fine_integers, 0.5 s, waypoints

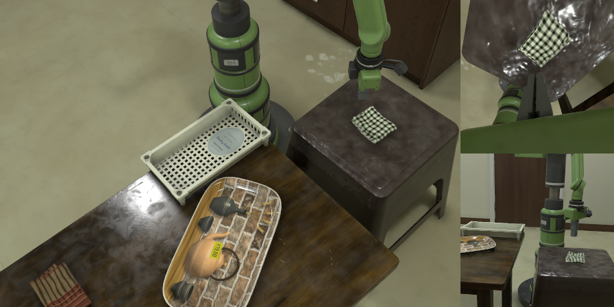R 434 97 560, 0 0 -100, 78 -63 0, 2. Camera 1000 -684 1648, -50 30 -81, 62 78 -9
43354,9725,56037,-28327,-13567,77,182

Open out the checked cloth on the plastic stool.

43672,11551,52866,-27202,-15721,-67,0
